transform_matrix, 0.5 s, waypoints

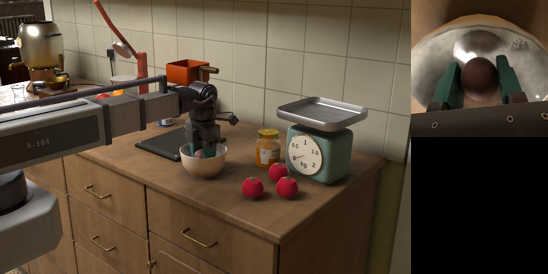R 619 -52 48, 0 0 -100, -14 -99 0, 42. Camera -239 -869 554, 68 64 -35, 68 -73 -1
matrix: 0.990 -0.139 0.003 0.619 -0.139 -0.990 -0.001 -0.052 0.003 0.000 -1.000 0.048; gripper: 0.042

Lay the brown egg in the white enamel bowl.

matrix: 0.990 -0.139 0.003 0.619 -0.139 -0.990 -0.001 -0.052 0.003 0.000 -1.000 0.022; gripper: 0.039
